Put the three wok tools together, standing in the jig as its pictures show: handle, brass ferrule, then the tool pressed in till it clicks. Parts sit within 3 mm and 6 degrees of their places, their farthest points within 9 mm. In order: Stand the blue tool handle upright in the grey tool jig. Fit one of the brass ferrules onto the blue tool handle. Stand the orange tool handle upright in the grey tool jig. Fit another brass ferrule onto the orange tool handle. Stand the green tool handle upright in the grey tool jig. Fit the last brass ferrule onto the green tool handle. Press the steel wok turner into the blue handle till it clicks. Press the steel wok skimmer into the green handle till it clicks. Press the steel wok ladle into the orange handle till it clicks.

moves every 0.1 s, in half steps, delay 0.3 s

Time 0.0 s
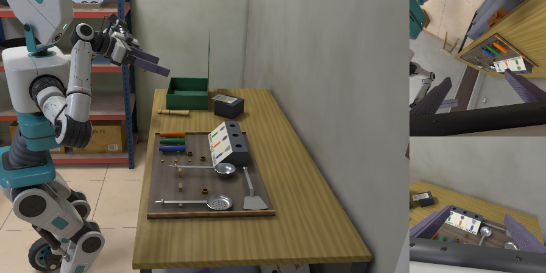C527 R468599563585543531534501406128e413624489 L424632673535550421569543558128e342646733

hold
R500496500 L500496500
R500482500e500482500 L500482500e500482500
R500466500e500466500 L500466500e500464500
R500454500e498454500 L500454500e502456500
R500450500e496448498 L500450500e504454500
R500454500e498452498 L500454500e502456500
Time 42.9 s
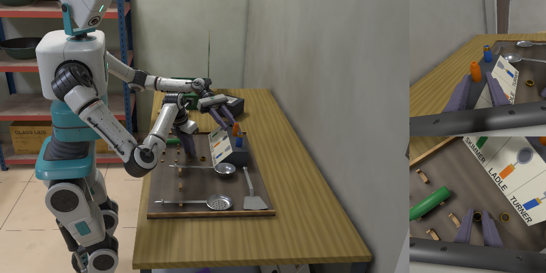C527 R491698595523594525576500434021e454658510 L531676613550538422415504447039e426653686

R500490500 L460498506527524487500
R502478500 L458500506525524488500
R510462501 L456500504525524488500
R522448504500504500500 L454502502527524487500
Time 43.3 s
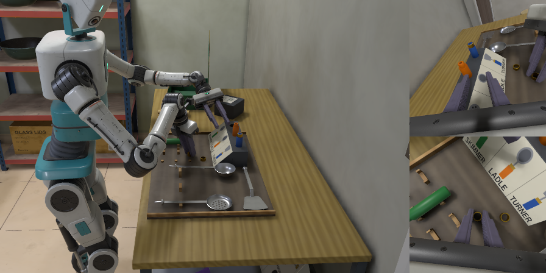C527 R491698595523594525575500434021e455658510 L521675615539550423408523468039e425648693

R549436507500508500500 L456500502525524488500
R569432512500510500500 L456502500525524488500
R582434514502510500500e540460544 L456502500525522488500
R586438518502510498500e537460547 L454502500525524488500
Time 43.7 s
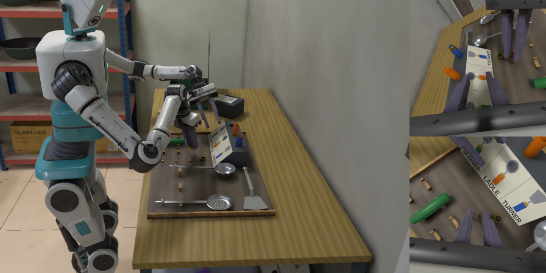C527 R495689596523594525574500433021e458655512 L513675616532560427407535488039e424645697

R588442520502510498500 L454502500527524487500
R590444520500512498500 L456502500527524487500
R590446522500512496500 L456504500525524488500
R587448526502512496500 L456504500525522488500
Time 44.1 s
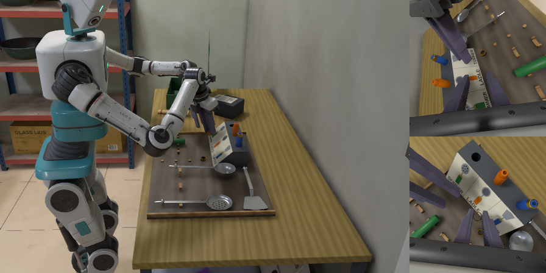C527 R515673600525594524568501427021e469643524 L501676616526573436412545516039e423640701

R573460527502512496500 L454504498525522490500
R553476525502512496500 L456502498525524488500
R528500519502510496500 L456504498525524488500
R509520511500508498500 L456504500527524487500
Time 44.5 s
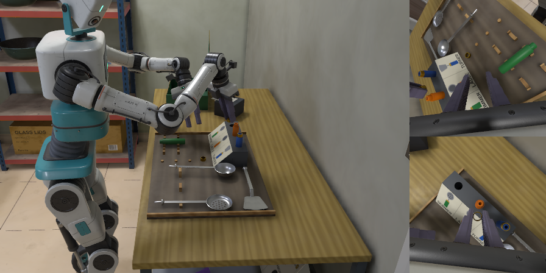C527 R532663605527594522562501421021e474633533 L492677616523581446420547537039e423637703

R500526504 L458504498527524487500
R500520500502502500500 L460506498525522488500
R500512500 L460506498525522488500
L460504498525524490500
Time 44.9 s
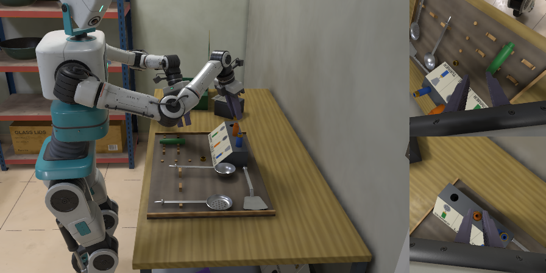C527 R537664609530593520556500417021e475629539 L481678615523589461436544563039e426633703

L462504498525524490500
L464506497527522487500
L466506497527522487500
L468508499525524488500
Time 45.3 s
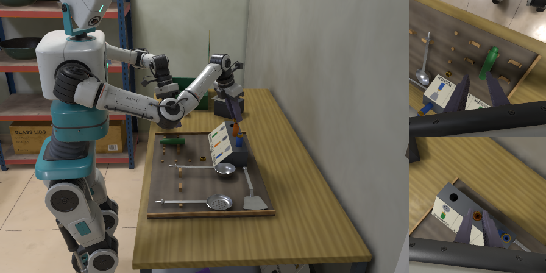C527 R537666609530593521556500417021e475630539 L474679615525593473450537579039e428632702

L470508499525524488500
L472510499525522488500
L478510498525522488500
L484510499525522490500
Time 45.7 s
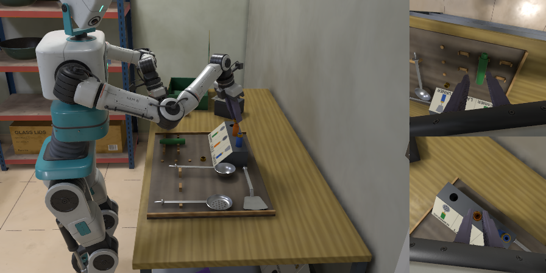C527 R537666609530593521556500417021e475630539 L466680614532594487469523592039e433630697

L490510501521518490500
L498510502515514493500
L500506502510510495500
L502504500506506497500
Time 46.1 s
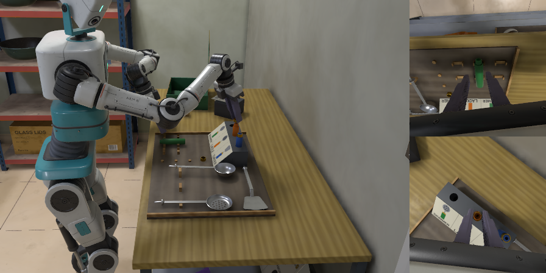C527 R537666609530593521556500417021e475630539 L462682614539592499486507599039e439630690

L500502500504502500500
L500500500
hold
hold
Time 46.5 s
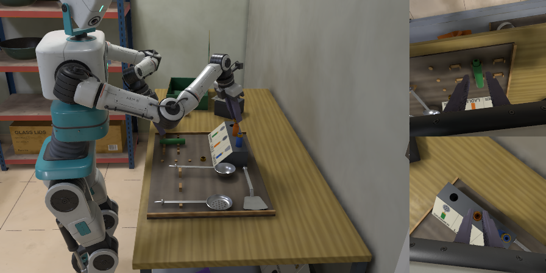C527 R537666609530593521556500417021e475630539 L462684614542591503493500600039e441629687

R500504500496500502500 L504510500
R502508500 L508520501e496500504
R502512500498500502500 L514534503
R500516500 L520544500
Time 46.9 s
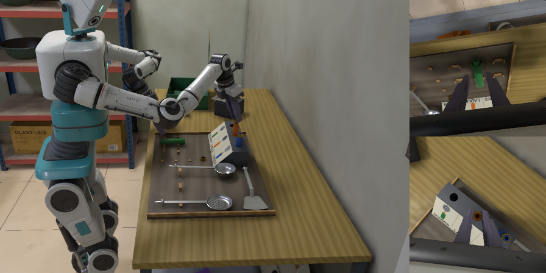C527 R537666608529594520556500417021e475630540 L462684614542591503493500600039e441629687

R500518500 L520544500
R500520500 L516536501
R500528500e494518505 L510526501
R500534498498500502500 L508516501
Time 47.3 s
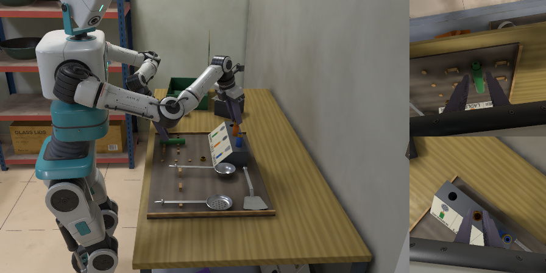C527 R537668609528594519556500417021e474630540 L465692615542591504492500600039e440631687

R500536498 L506508501
R500532500
R500534498
hold
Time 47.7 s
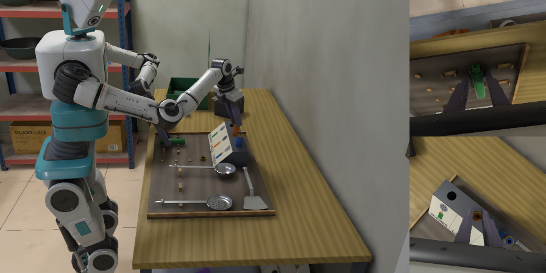C527 R537671609529594519556500417021e474632540 L467697615542591503493500600039e439633688

R500534498
R500532496
R500524496
R500514496
R498506498 L502500500
R498500498
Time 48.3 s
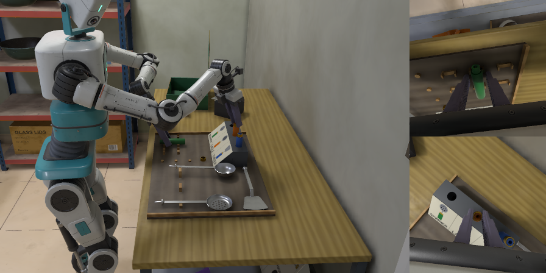C527 R538671609530593520556499417021e473632540 L467697615542591503493500600039e439633688

hold
R500498500500500500500
hold
hold
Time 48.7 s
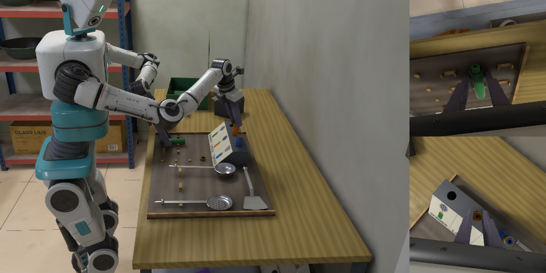C527 R537671609528594519556500417021e474632540 L468697615542591503493500600039e439633688

hold
hold
R500498500
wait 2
R500498500500500500515 L500500500498500500461
hold
R500500500
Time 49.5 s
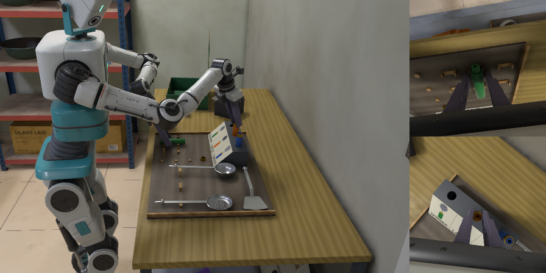C527 R537671609528594519556500417021e474632540 L468697615542591503493500600039e439633688

hold
hold
hold
hold
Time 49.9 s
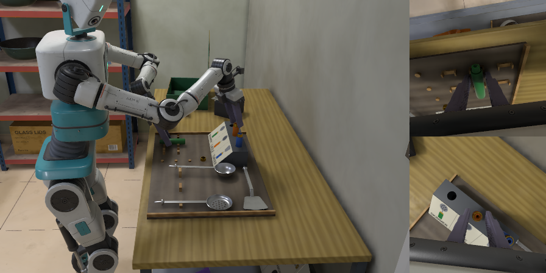C527 R537671609528594519556500417036e474632540 L468697615542591502493501600024e439633688

hold
hold
hold
R500502500
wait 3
R496490498 L500490500
R491478495 L500474500
